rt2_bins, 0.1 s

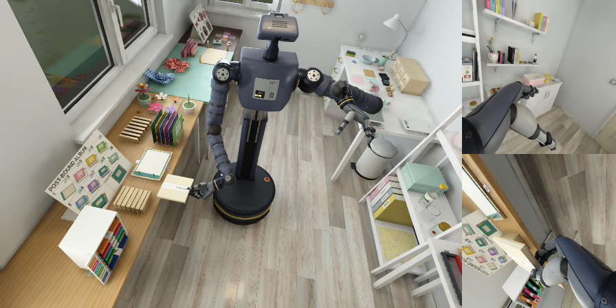R 496 -349 108, 37 -89 26, 0 -28 -96, 10, tips 15 33 124, 23 59 125, 6 57 125, -10 43 56, -22 42 51. L 493 330 596, 78 -23 -58, -41 -89 -20, 96, tips 15 12 123, 21 -106 124, 4 -106 125, -13 -107 122, -28 -104 102. Base. Camera 1272 -164 1263, -68 1 -74, -6 100 8

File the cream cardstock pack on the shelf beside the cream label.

0 128 128 128 128 128 128 255 128 128 128 128 128 128 128 128 128 128 128 128 128 128 128 128 128 128 128 128 128 0 128 128 128 128 128 128 128 128 128 128 128 128 128 128 128 129 128 128
